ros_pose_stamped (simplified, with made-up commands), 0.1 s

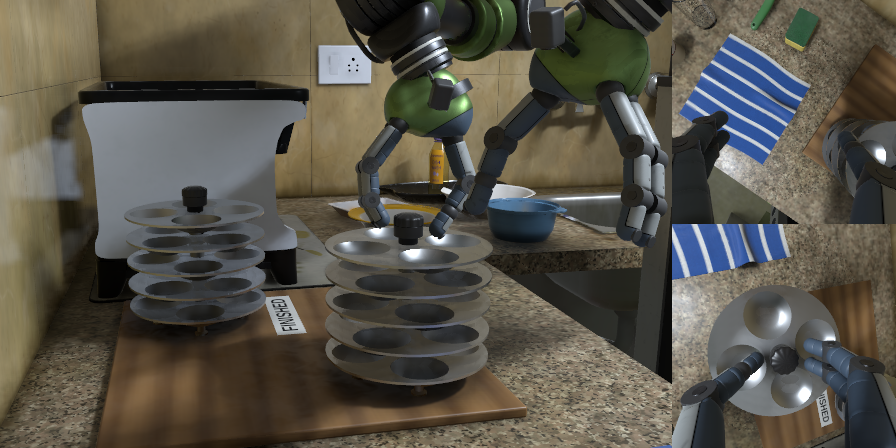R 483 186 1031, 24 18 -95, 96 -20 20, 43, tips 0 -31 145, 12 30 147, -12 30 146. L 453 392 1078, 31 15 -94, 42 -91 -1, 120, tips 0 69 145, 12 -68 147, -12 -68 147. Camera 769 871 1188, -28 -93 -22, -96 29 0
right_pose: {position: {x: 0.4828, y: 0.1857, z: 1.0314}, orientation: {x: 0.761, y: 0.631, z: 0.151, w: 0.006}}
right_gripper: {position: 0.0434}
right_thumb: {thumb_x: 0.0000, thumb_y: -0.0308, thumb_z: 0.1454}
right_index: {index_x: 0.0115, index_y: 0.0297, index_z: 0.1467}
right_middle: {middle_x: -0.0115, middle_y: 0.0297, middle_z: 0.1462}
left_pose: {position: {x: 0.4534, y: 0.3916, z: 1.0781}, orientation: {x: -0.962, y: -0.209, z: -0.169, w: 0.040}}
left_gripper: {position: 0.1201}
left_thumb: {thumb_x: 0.0000, thumb_y: 0.0693, thumb_z: 0.1455}
left_index: {index_x: 0.0115, index_y: -0.0679, index_z: 0.1467}
left_middle: {middle_x: -0.0115, middle_y: -0.0679, middle_z: 0.1467}

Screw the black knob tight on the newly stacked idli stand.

right_pose: {position: {x: 0.4805, y: 0.1851, z: 1.0324}, orientation: {x: 0.667, y: 0.730, z: 0.145, w: -0.022}}
right_thumb: {thumb_x: 0.0000, thumb_y: -0.0307, thumb_z: 0.1450}
right_index: {index_x: 0.0115, index_y: 0.0296, index_z: 0.1468}
right_middle: {middle_x: -0.0115, middle_y: 0.0298, middle_z: 0.1461}
left_pose: {position: {x: 0.4532, y: 0.3913, z: 1.0782}, orientation: {x: -0.962, y: -0.209, z: -0.169, w: 0.040}}
left_gripper: {position: 0.1202}
left_thumb: {thumb_x: 0.0000, thumb_y: 0.0690, thumb_z: 0.1456}
left_index: {index_x: 0.0115, index_y: -0.0683, index_z: 0.1466}
left_middle: {middle_x: -0.0115, middle_y: -0.0683, middle_z: 0.1466}
